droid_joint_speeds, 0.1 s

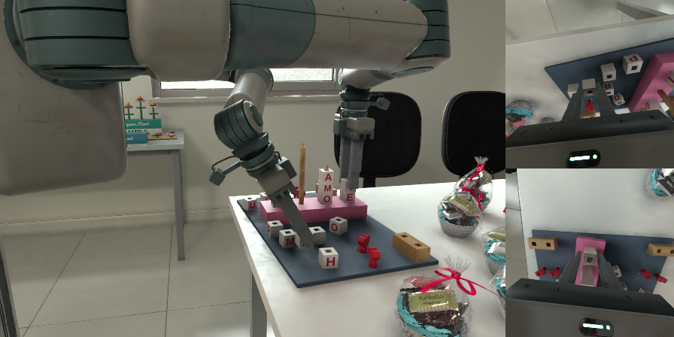R joints 91 7 -102 69 -84 80 81, 687 12 881, -2 0 -100, -34 -94 1, 41. L joints 88 0 -113 125 46 -84 115, 451 -106 838, 47 -17 -86, 34 94 0, 28. Torso joints 686. Base. Camera 20 -628 1151, 49 83 -26, 86 -51 0

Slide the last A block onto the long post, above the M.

[0.19, 0.15, 0.07, 0.32, 0.09, 0.12, 0.16, 0.68, 0.30, 0.40, 0.19, 0.32, 0.26, 0.04, -0.17, 1.00, 0.000, 0.000, 0.000, 0.00]
